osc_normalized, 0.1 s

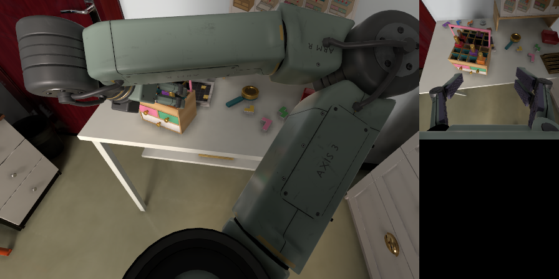R 622 43 248, 64 -30 -71, -41 -91 2, 101. Base. Camera 232 -12 542, 63 -10 -77, -16 -99 0

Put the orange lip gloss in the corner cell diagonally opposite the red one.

[-0.003, 0.004, 0.003, 0.000, 0.000, 0.000, -0.99, 0.000, 0.000, 0.000]
